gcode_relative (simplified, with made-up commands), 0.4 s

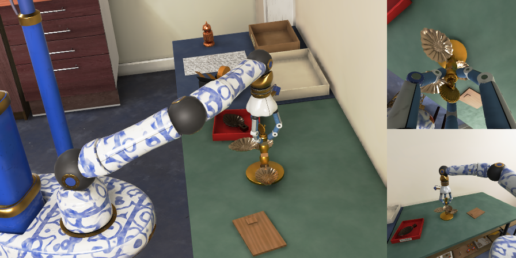R 484 389 145, 0 0 -100, 65 -76 0, 22, tips 0 -20 146, 16 9 145, -16 10 146. Base. Camera 806 -1113 1159, -29 80 -53, 96 28 -10

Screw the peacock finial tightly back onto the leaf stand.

G91 G1 X0.0 Y0.8 Z-0.8 A0.0 B0.1 C-46.9 S7.1
